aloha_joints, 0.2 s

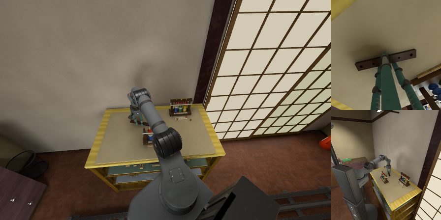R joints 25 -13 74 57 -15 57 -2, 676 -162 27, 0 0 -100, -41 -91 0, 40. Torso joints 828. Base. Camera 2 115 866, 54 -46 -70, -65 -76 0
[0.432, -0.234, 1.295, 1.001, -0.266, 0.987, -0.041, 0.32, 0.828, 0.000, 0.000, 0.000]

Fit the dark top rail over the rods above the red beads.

[0.439, -0.241, 1.260, 1.036, -0.266, 0.988, -0.041, 0.24, 0.829, 0.000, 0.000, 0.000]
